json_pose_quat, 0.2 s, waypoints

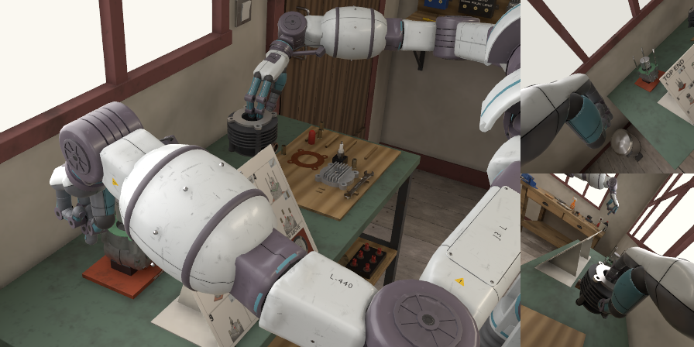R 664 -369 245, 7 33 -94, 21 92 34, 37, tips 21 29 153, 30 86 154, 6 87 156. L 680 472 406, 0 0 -100, -87 50 0, 0, tips 30 -55 100, 26 -60 154, 8 -55 93. Base. Camera 178 1207 1038, 25 -82 -51, -95 -31 3
{"right": {"position": [0.664, -0.369, 0.245], "rotation": [0.018, 0.109, 0.979, 0.172], "gripper": 0.037, "thumb": [0.021, 0.029, 0.153], "index": [0.030, 0.086, 0.154], "middle": [0.006, 0.087, 0.156]}, "left": {"position": [0.680, 0.472, 0.406], "rotation": [0.001, -0.501, 0.866, 0.000], "gripper": 0.000, "thumb": [0.030, -0.055, 0.100], "index": [0.026, -0.060, 0.154], "middle": [0.008, -0.055, 0.093]}, "base": [0.000, 0.000, 0.000]}

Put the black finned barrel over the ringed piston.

{"right": {"position": [0.698, -0.283, 0.287], "rotation": [0.023, 0.109, 0.977, 0.181], "gripper": 0.022, "thumb": [0.024, 0.059, 0.145], "index": [0.030, 0.068, 0.149], "middle": [0.006, 0.075, 0.151]}, "left": {"position": [0.679, 0.473, 0.406], "rotation": [0.001, -0.501, 0.866, -0.001], "middle": [0.008, -0.054, 0.094]}}
